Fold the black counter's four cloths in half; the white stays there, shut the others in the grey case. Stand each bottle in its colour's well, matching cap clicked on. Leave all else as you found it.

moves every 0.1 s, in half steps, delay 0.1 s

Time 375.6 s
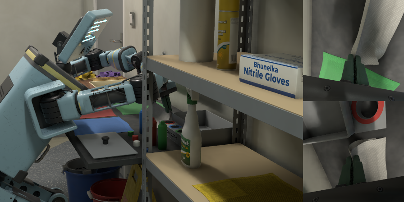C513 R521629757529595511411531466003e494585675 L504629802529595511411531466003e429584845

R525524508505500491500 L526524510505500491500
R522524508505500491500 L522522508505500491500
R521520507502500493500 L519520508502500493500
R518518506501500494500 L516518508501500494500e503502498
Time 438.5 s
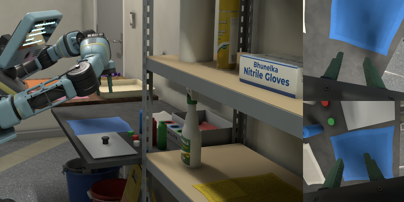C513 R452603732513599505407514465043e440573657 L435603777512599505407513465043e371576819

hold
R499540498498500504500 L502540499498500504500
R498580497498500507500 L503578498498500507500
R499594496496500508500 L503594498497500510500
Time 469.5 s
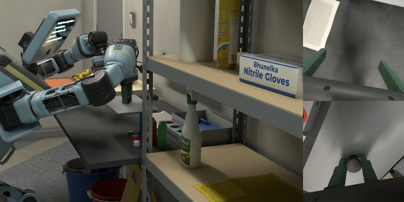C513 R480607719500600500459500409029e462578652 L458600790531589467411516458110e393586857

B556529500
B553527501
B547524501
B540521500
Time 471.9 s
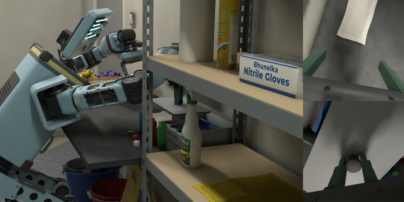C513 R531614733500600500459500409029e487584675 L485600820531589467411516458110e417586885

R546510461
R547510460
R546510461
R539508466500500500500
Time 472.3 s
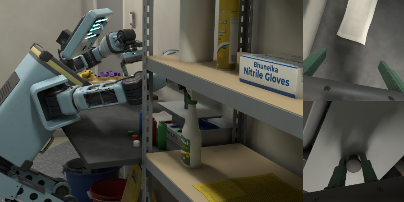C513 R541616724500600500459500409029e487585675 L485600820531589467411516458110e417586885

R534506473
R531506481
R527506486
R522504490
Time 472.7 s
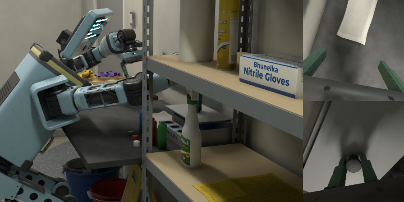C513 R548617719500600500459500409029e488586677 L485600820531589467411516458110e417586885

R519504492
R516504495
R513504497
R509504498
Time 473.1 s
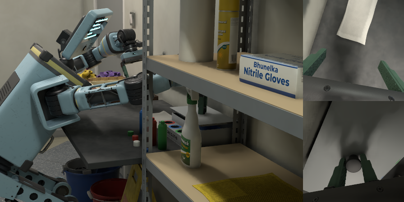C513 R553619717500600500459500409029e489586680 L485600820531589467411516458110e417586885

R504506499
R503506500
R503506500
hold
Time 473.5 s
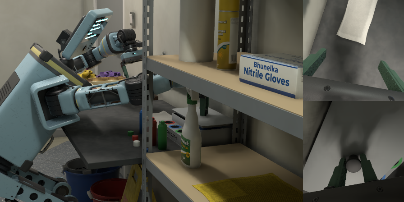C513 R554620717500600500459500409029e489587681 L485600820531589467411516458110e417586885

hold
hold
R498500501
R498500504500502500500
R500502503
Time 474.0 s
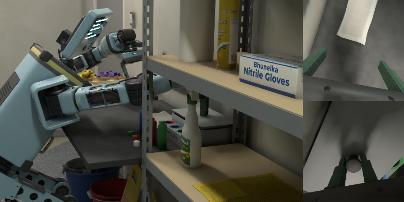C513 R554620717500600500459500409029e489587680 L485600820531589467411516458110e417586885

R500502503
R500504500
R500504500
R500506500
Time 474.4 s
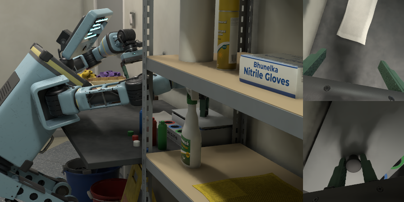C513 R554621717500600500458500409029e489587680 L485600820531589467411516458110e417586885

R498506501
R500508500e498496494
R500508500
R500508500
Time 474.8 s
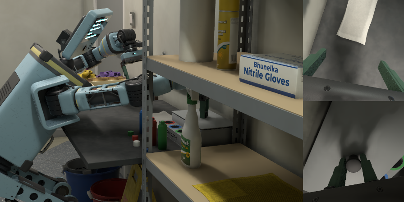C513 R554623717500600500458500409029e489587680 L485600820531589467411516458110e417586885

R500508500
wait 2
R499512498
R499516498
R499520498
R500522497
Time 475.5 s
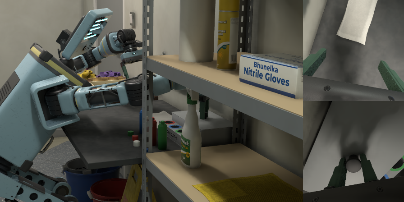C513 R554623717501600500458500409029e489587680 L485600820531589467411516458110e417586885

R500526497501502502500
R500530497
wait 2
R500524497
R500518497
R500510497
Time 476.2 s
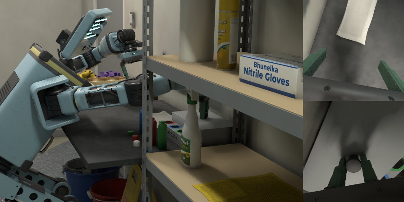C513 R554623718501600501458501409029e489588679 L485600820531589467411516458110e417587885

R500504497
R500498497
R500492497
R499492498
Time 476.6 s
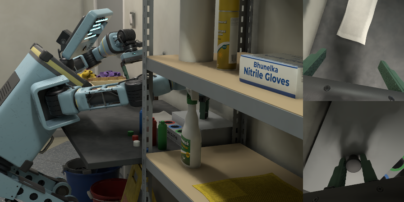C513 R554623717500600500457500410029e489587680 L485600820531589467411516458110e417586885

hold
hold
R500498500
R500496500
R500490500
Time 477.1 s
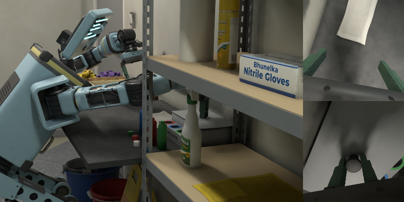C513 R553622717500600500457500410029e489587680 L485600820531589467411516458110e417586885

R500484500500498500500
R500484500
R500488500
R500496500
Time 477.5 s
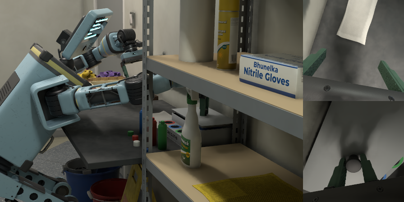C513 R554619717500600500458500409029e489586681 L485600820531589467411516458110e417586885

R500502500
R500506500
R500508500
R500510500
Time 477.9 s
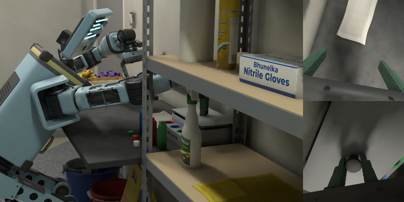C513 R554620717500600500458500409029e489586680 L485600820531589467411516458110e417586885

R500512500
R500512500
R500512500
R500512500
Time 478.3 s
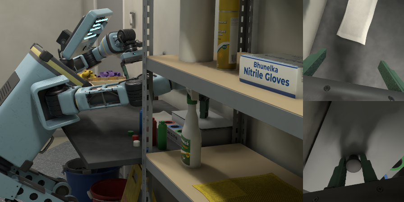C513 R554623717500600500458500409029e489588680 L485600820531589467411516458110e417586885

R500514500
R500520500
R500526500
R500528500
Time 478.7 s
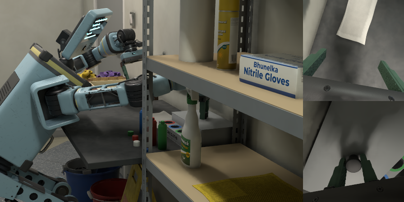C513 R554623717501600501458501409029e489588679 L485600820531589467411516458110e417586885

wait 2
R499520498
R499512498
R499504498
R500498500
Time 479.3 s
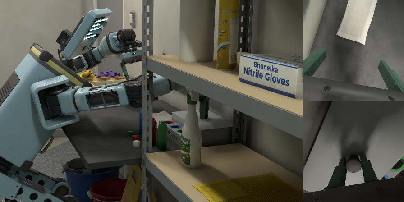C513 R554623717501600501458501409029e489588679 L485600820531589467411516458110e417587885

R500496500
hold
hold
hold
R500500500500500500526
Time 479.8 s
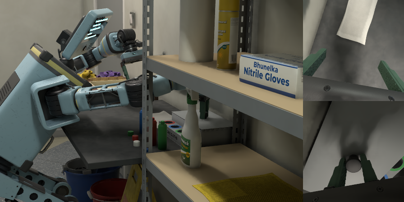C513 R554623717500600500458500409029e489588680 L485600820531589467411516458110e417586885

hold
hold
hold
hold
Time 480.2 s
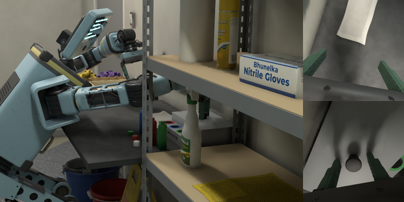C513 R554623717500600500458500409055e489588680 L485600820531589467411516458110e417586885

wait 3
R500494500 L500496500
R497482500e501500504 L499484498e502490499
R497466500 L497466500e501480494
R499464498e501498514 L497462500e504480492
R500472500e503502513 L500472500e502484496
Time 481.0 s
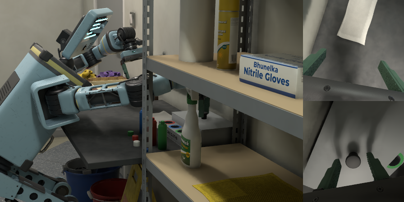C513 R553618717500600500458500409055e489586682 L485595820531589467411516458110e417583883

R502492499500500500500e499504506 L501490502e502492499
R502480499e499488508 L500478500502500499500e499484496
R498462501e497476515 L499462498e498468494
R497458500e498474517 L499458498e497462493
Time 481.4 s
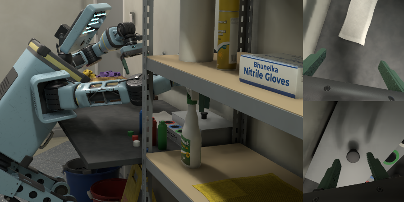C513 R553612717500600501458501409055e489584684 L485590820532589467411517458110e417579882

R500464500e496476514 L500464500e496464495
R502466499e497474515 L503464500e498468494
R500460500e498468517 L501460502e498464494
R500460500e497466515 L500458500e498464494
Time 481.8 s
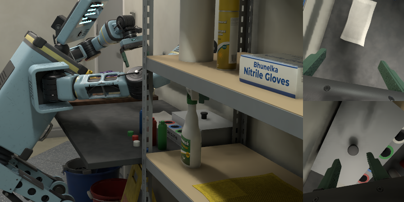C513 R553603717501600500458501409055e489578687 L485581820532589467411516458110e417571881

R501464502e496466514 L500462500e498468494
R501468502e496462511 L503468500498500501500e499470496
R501478502e497468505 L503476500e498474497
R502492499498500501500 Le502492499
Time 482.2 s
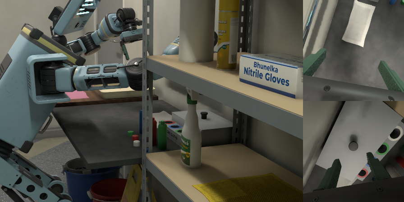C513 R553596717501600500458501409055e488571689 L485573820531589467411516458110e416564880

L500500500
R500502500
hold
hold
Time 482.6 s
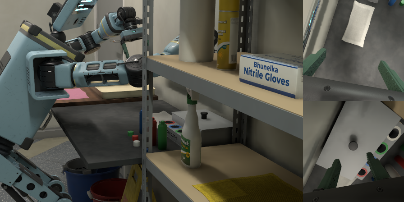C513 R554596717500600500458500409055e488570690 L485573820531589467411516458110e417565880

B499500500
B492499500
B479499499
B464498499
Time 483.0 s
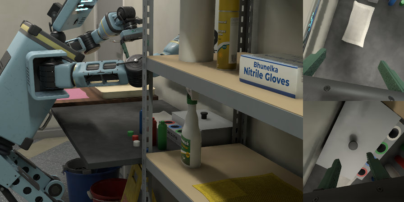C513 R552596716500600500458499409055e484570688 L484573820531589467410515458110e413565878

B451498499
B444497499
B443497498
B448498498
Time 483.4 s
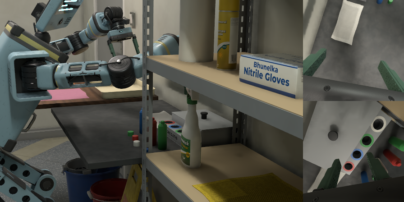C513 R532595707500600500458500409055e464570679 L464573810531589467410516459110e393565869

B458498499
B472499499
B488499500
hold
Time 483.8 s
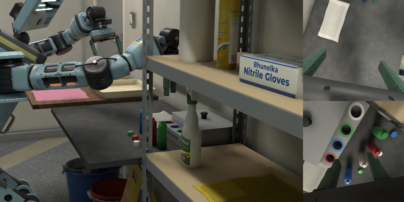C513 R516595699500600500458500409055e451570673 L449572803531589467410516459110e381565863

hold
hold
hold
hold
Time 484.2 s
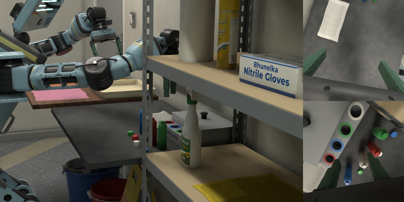C513 R518596700500600500458500409055e452570673 L450573804531589467410516459110e382565864

hold
hold
R474500506502498499500e496506463 L493512513501500502495
R444502514500496497500e486518432 L484524525504502505490
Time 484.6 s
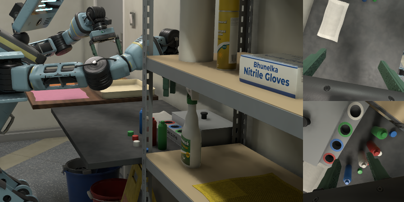C513 R517595700500600500458500409055e451571670 L450573804531589467410516459110e381565864

R430506512499494498500e485518430 L482528532502502506500
R432506511502494499500e483510437 L482528532502502506495
R434508504502496499500e480500437 L482532532502502506500
R435508498502496499500e477494439 L484528531504500505495
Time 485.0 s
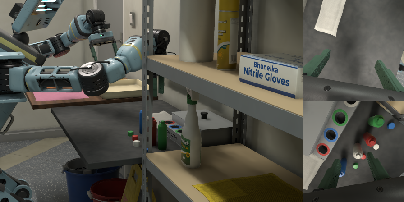C513 R503597703502600500462501408055e447573656 L446579810527591468409513460095e377569868

R435510496500494500500e473486440 L482528532505500506500
R435508493502494499500e470478440 L484526531504502505495
R438512486500496500500e469482445 L482532532502502506500
R437510482500494500500e469492448 L482526532502502506495
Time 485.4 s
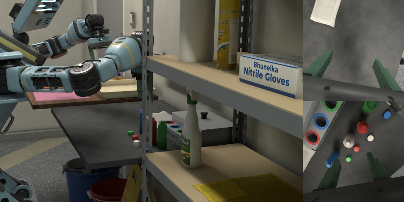C513 R489599701503600501465502406055e441570643 L442586817523593470408511461085e372572872

R438512477501492502500e468502451 L482526532503502507500
R439518472500490503500e468506451 L482532529503502507495
R441514468501488502500 L485528530504500505500
R440514463500488503500 L482528532504500505495
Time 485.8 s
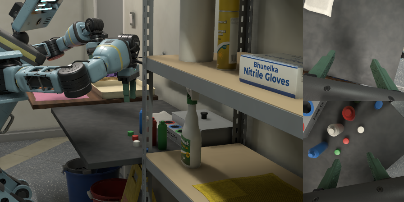C513 R476602696503600501471502404055e434571632 L439592824518594472407507463075e368575875

R442514459498488501500 L482526532504502505500
R441518455498488501500 L482528532502502506495
R442520449498488501500 L484530531503502507500
R444522445500490503500 L484528531503502507495
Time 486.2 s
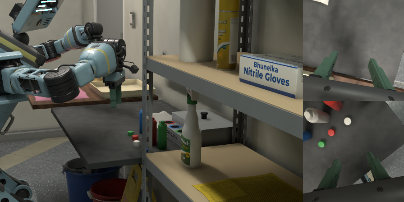C513 R463606687502600501480501402055e423573622 L435598831515595474407504464065e363577877

R445522441500490503500 L484528531504500505500
R446522436500488503500 L482528532504500505495
R448522432497488502500 L481528531502502506500
R452522433498490501500 L484526528502502506500
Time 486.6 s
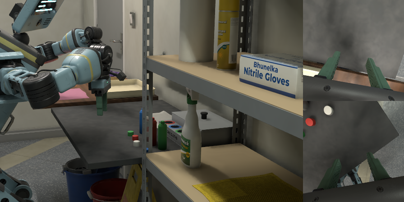C513 R451610674501600501488501401055e407575611 L432604838510597476406501465055e359579880

R469514458498494501500 L489516519
R488504484
L501500502
hold
